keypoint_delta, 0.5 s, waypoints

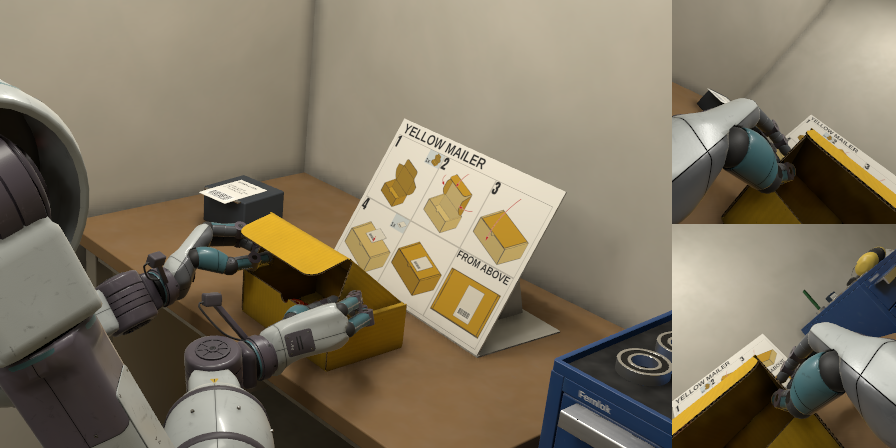R 65 764 1540, 36 10 93, 89 -33 -31, 11, tips 24 41 154, 28 76 156, 6 70 154. L -69 767 1712, 98 10 18, 14 33 -94, 10, tips 25 -47 152, 30 -81 155, 6 -73 153. Base. Camera 873, 3 38 92, 100 -7 0

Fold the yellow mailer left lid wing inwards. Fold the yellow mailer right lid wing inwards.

R509466442491504504508497498t498495500i501504500m500510501 L449469517504511472496491528t496519501i500487499m500484501 B500500500
